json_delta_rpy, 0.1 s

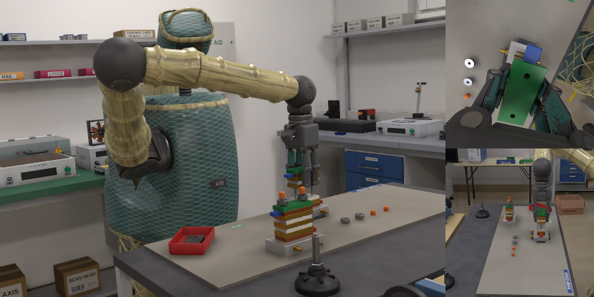R 543 24 114, 0 1 -100, -100 8 0, 40. Camera 1482 -972 410, -78 61 -15, 62 78 -6

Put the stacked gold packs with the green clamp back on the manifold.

{"arm": {"position": {"x": -0.1, "y": 0.0, "z": -8.5}, "grip": 0.27}}
